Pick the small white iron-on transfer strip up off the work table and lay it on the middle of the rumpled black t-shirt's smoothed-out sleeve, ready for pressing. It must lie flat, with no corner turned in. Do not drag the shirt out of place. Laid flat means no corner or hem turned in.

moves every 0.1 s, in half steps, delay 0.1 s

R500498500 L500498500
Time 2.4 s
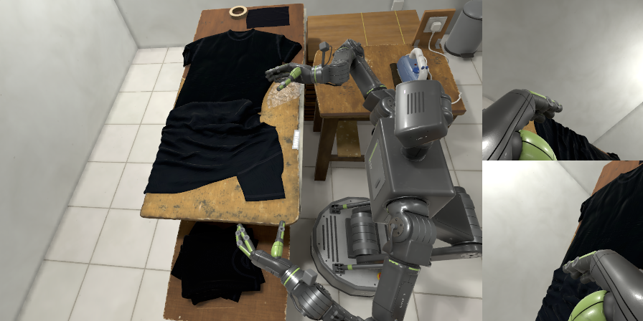C556 R501690457407517468472523593096t515488623i521606624m504606625r487607622l472604602e581711509 L485697325491507599599509508096t515512623i521394624m504394625r487393622l472396602e559755259

R500496500 L500496500
R500488500e500488500 L500488500e500488500
R502476501e502476501 L501476502e500476500
R502464501e502466501 L502464501e500466500
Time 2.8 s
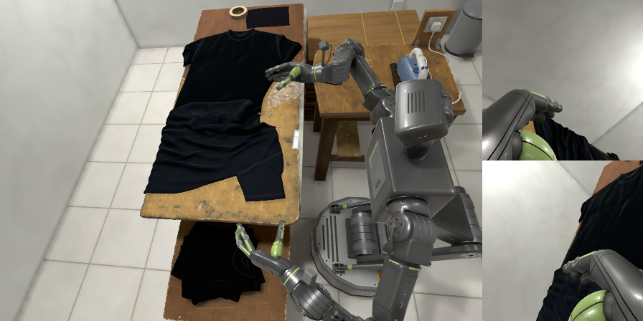C556 R501689457407517468472523593096t515488623i521606624m504606625r487607622l472604602e581710509 L485696324491507599599509508096t515512623i521394624m504394625r487393622l472396602e559754259

R500456500e498460499 L502456501e498458499
R500450500e493458498 L500448500e495452497
R500454500e498460499 L500454500e498456499
R500458500e500462500 L500458500e500462500
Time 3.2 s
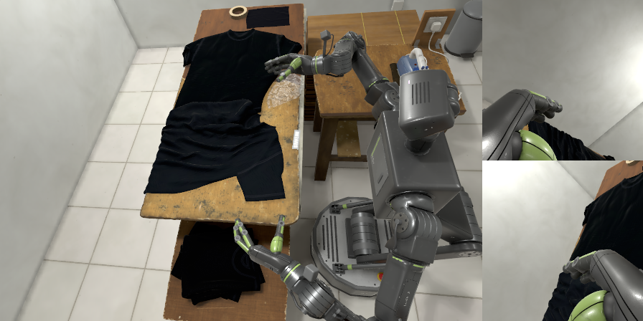C556 R501678457407517468472523593096t515488623i521606624m504606625r487607622l472604602e580700509 L485685325491507599599509508096t515512623i521394624m504394625r487393622l472396602e559742258

R502462501e502464501 L502462499e501464502
R502460501e502462501 L502460499e502462501
R500458500e500458500 L500458500e502460499
R500456500e500458500 L500456500e500458500
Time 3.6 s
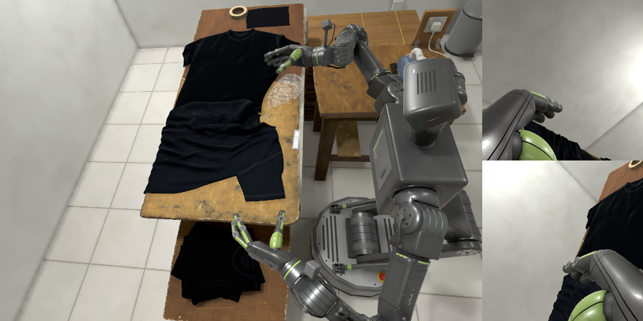C556 R501670457407517468472523593096t515488623i521606624m504606625r487607622l472604602e580693509 L485677324491507599599509508096t515512623i521394624m504394625r487393622l472396602e559736259

R502456499e500458500 L500456500e500458500
R502456501e500458500 L502456501e500458500
R502460499e500460500 L502458501e502460499
R502460499e500460500 L502460501e502460499
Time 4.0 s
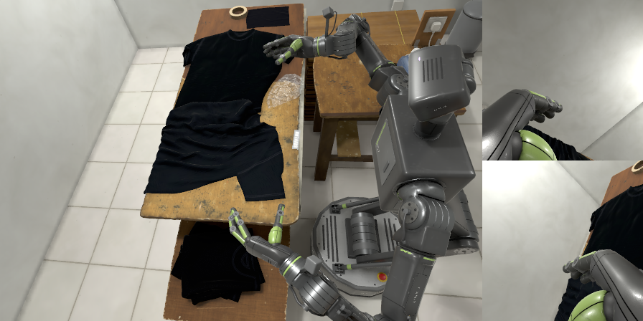C556 R501661457407517468472523593096t515488623i521606624m504606625r487607622l472604602e580684509 L485668325491507599599509508096t515512623i521394624m504394625r487393622l472396602e559727258

R502460499e502460499 L502460499e500460500
R501460502e500462500 L502460499e500462500
R502460501e500462500 L502458499e498462501
R502460501e500462500 L502460501e500462500
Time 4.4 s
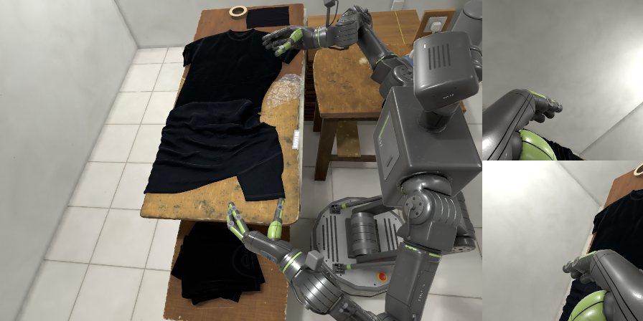C556 R501653457407517468472523593096t515488623i521606624m504606625r487607622l472604602e580675509 L485660324491507599599509508096t515512623i521394624m504394625r487393622l472396602e559718258

R502462501e500462500 L502462501e501464502
R502462501e502460501 L502462501e502462501
R502468499e505460503 L502466499e505466503
R502478499e504472501 L502478499e503476503
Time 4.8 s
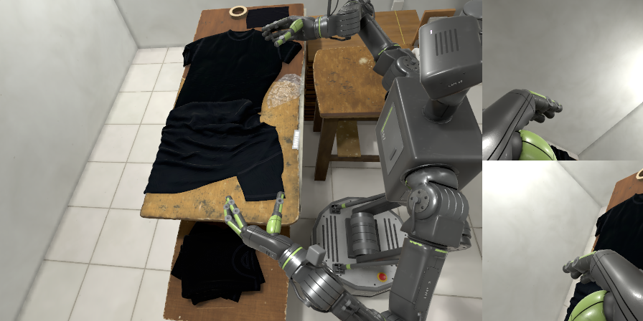C556 R501645457407517468472523593096t515488623i521606624m504606625r487607622l472604602e580667509 L485652325491507599599509508096t515512623i521394624m504394625r487393622l472396602e559710259

L502490501
R504496501
hold
hold
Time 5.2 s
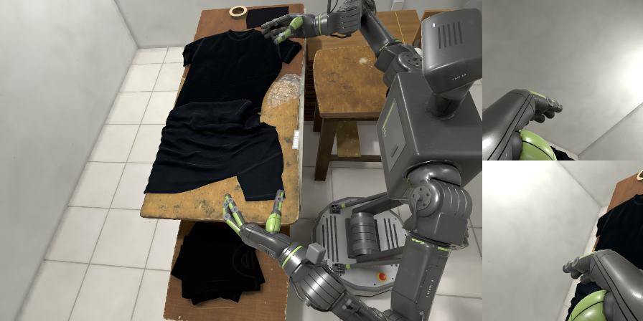C556 R501643457407517468472523593096t515488623i521606624m504606625r487607622l472604602e581663509 L484650325491507599599508508096t515512623i521394624m504394625r487393622l472396602e559707259

hold
hold
R501500498
R500508494495496497500
R496520487491492492500
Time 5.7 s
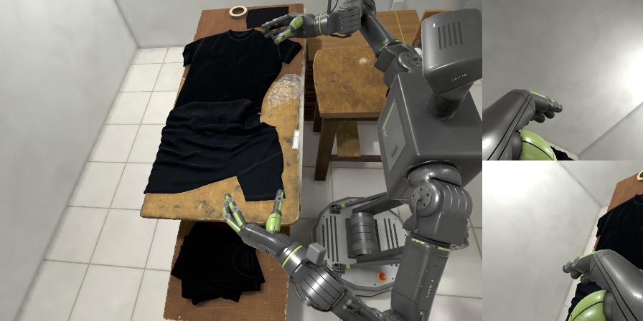C556 R501644457407517467471525593096t515488623i521606624m504606625r487607622l472604602e581664509 L484650325491507599599509508096t515512623i521394624m504394625r487393622l472396602e559707259

R494532479486488489500
R493546471481484485500
R495556462474480483500
R497564455467478479500
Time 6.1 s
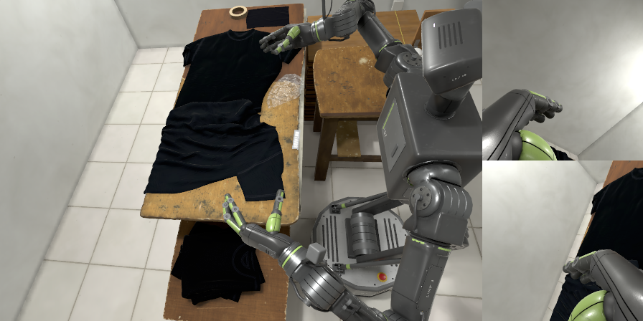C556 R499652451413521456466538586096t515488623i521606624m504606625r487607622l472604602e581665509 L484650325491507599599509508096t515512623i521394624m504394625r487393622l472396602e559707259

R501572448461478474500e501526502
R510576441455476469500e500530500
R516576435448476465500e507528504
R524572434441480461500e513530502
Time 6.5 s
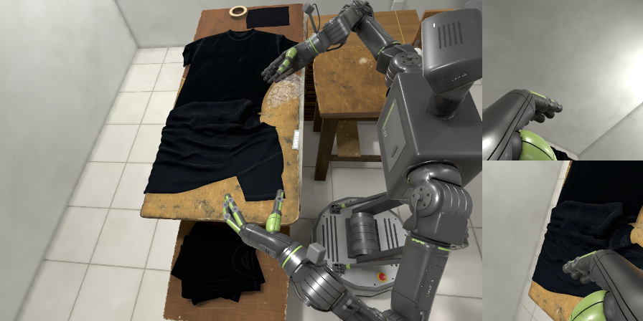C556 R501671436428519433465573558096t515488623i521606624m504606625r487607622l472604602e582672510 L484650325491507599599509508096t515512623i521394624m504394625r487393622l472396602e559707259

R532566432433484457500e516530504
R536556433428488453500e515530502
R539544436424494449500e518528503
R538534445421500446500e521528502
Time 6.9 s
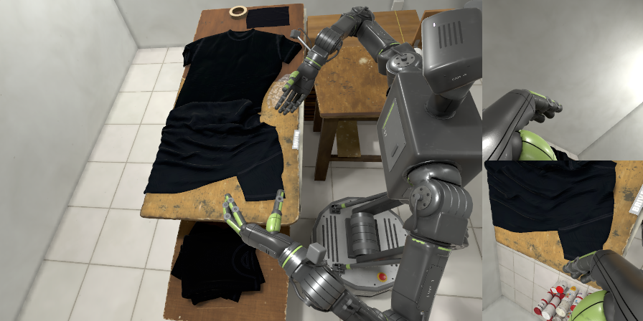C556 R507682423437505422488598516096t515488623i521606624m504606625r487607622l472604602e585677510 L485650325491507599599509508096t515512623i521394624m504394625r487393622l472396602e560707259

R532522453418506443500e524530503
R523512466417512439500e526524503
R515508479417518437500e527520500
R503506491420524436500e528518502
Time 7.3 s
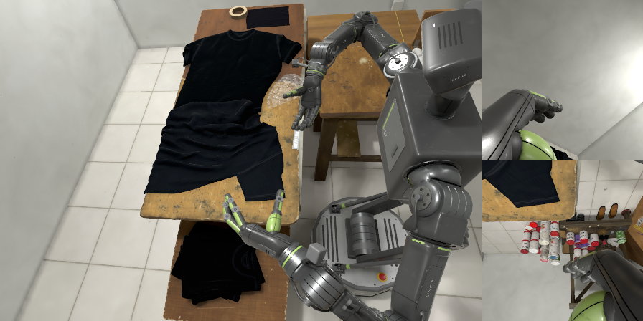C556 R513686414430488430529585456096t515488623i521606624m504606625r487607622l472604602e589683511 L485650325491507599599509508096t515512623i521394624m504394625r487393622l472396602e559707259

R493510504424528435500e528516502
R484516517426532434500e527514500
R479526527431536435500e527512500
R477534534438538437500e525508501
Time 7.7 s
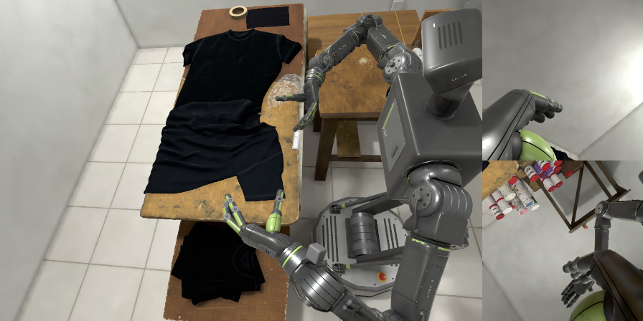C556 R509690417411495456541527413096t515488623i521606624m504606625r487607622l472604602e595686511 L485650325491507599599509508096t515512623i521394624m504394625r487393622l472396602e559707259

R477544540444540439500e523504501
R480552546451540441500
R485558546456538444500
R490562545460538449500
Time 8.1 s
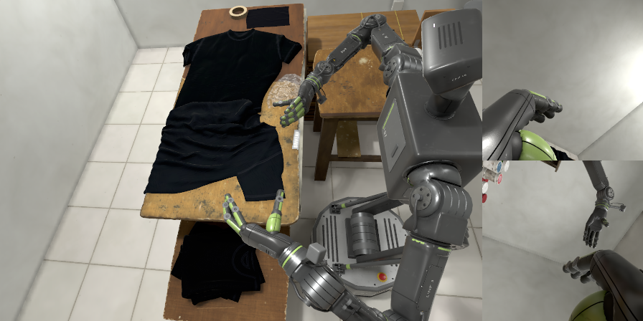C556 R504703428406529483508471405096t515488623i521606624m504606625r487607622l472604602e601687511 L485650325491507599599509508096t515512623i521394624m504394625r487393622l472396602e559707259

R497562540466536456500
R503558537473530460500
R505550532479526465500
R508542527483522472500
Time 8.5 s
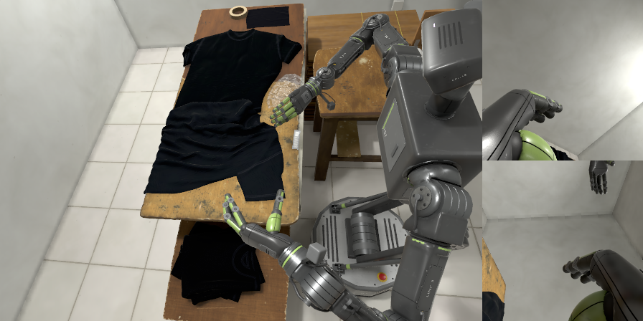C556 R504716436415552495478455414096t515488623i521606624m504606625r487607622l472604602e604687511 L485650325491507599599509508096t515512623i521394624m504394625r487393622l472396602e559707259

R508534521487518479500
R506522515494512485500e506504498
R504510507498506492500e504504499
Re502500501
